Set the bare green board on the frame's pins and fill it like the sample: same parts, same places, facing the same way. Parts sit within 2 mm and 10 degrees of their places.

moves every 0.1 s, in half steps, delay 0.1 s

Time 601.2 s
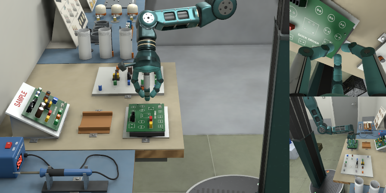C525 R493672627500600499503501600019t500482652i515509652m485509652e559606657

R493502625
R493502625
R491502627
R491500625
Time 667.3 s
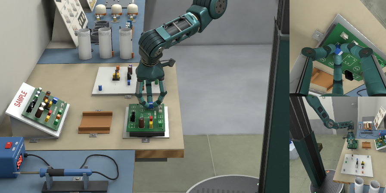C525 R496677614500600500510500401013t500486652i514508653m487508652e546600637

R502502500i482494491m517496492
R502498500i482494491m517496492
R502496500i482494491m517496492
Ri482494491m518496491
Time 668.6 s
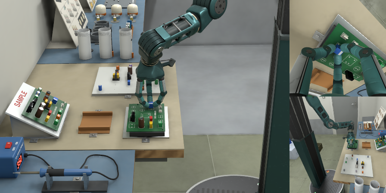C525 R496677614500600500509500400013t500486652i514508653m487508652e546600637

R504502498i482494491m518496491
R504500500t500505498i484496492m515497493
R504500504i484496492m515497493
R500500506i483496492m516497493
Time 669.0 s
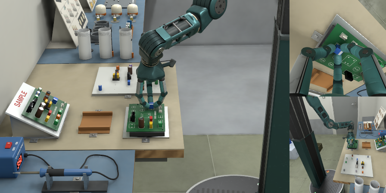C525 R497677614500600500509500400014t500486652i514508653m487508652e546600638

R496500504i483495492m516497493
Ri483496492m517496492
R500500500t500506497i482495491m518496491
Ri482495491m518496491
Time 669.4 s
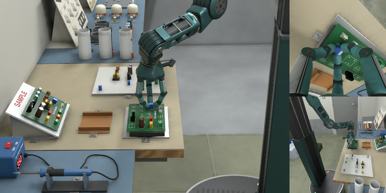C525 R496677614500600500509500400014t500485652i514508653m487508652e546600638

R500502500i482495491m517496491
Ri482495491m517496492
Ri482495491m517497492
Ri482495491m517497492
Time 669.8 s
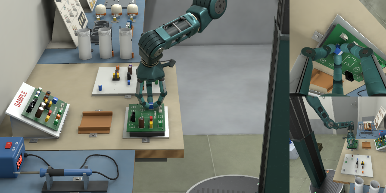C525 R496677614500600500509500400013t500486652i514508653m487508652e546600637

R500500500i482495491m517497492
Ri482495491m517497492
R500502500t500503499i490498496m509498497
R500504500t500500501i499500500m501500500
Rt500499500i501500500m499500500
Rt500498499i501501499m499501499
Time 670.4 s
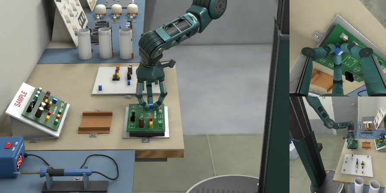C525 R496678614500600500509500400016t500485653i515508653m486508653e546600637

R500502500t500498499i501501499m499501499
Rt500497500i502501500m498501500
Rt500496500i504502500m496502500
Rt500496500
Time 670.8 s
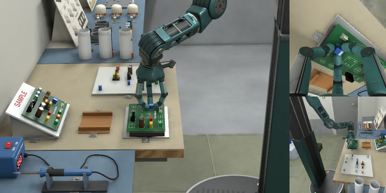C525 R496678614500600500509500400020t500482652i516510653m484509652e546600637

R500492500i502501500m498501500
R500478502
R495472516
R486476537
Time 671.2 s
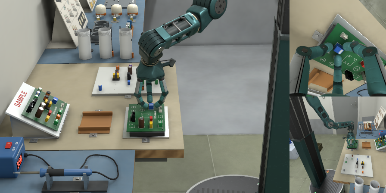C525 R496675615500600500509500400026t500479652i519511653m481511652e547601639

R475484563500502500500
R465494588500504500500
R458500606500506500500
R454502615
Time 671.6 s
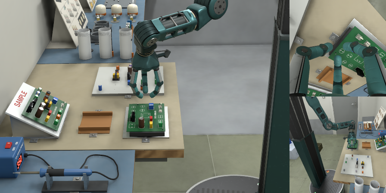C525 R490672630500600500507500400026t500479652i519511653m481511652e547602646

R454502617502504502500
R454502617502506502500
R454500617
R454500617502504500500
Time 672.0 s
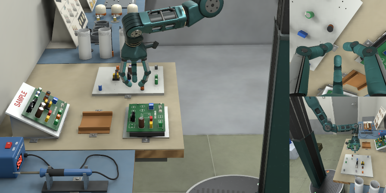C525 R480672655500600499503499400027t500479652i519511653m481511652e543602653

R452502615502506500500
R452502615500506502500
R454502611500504502500
R459502600502504500500
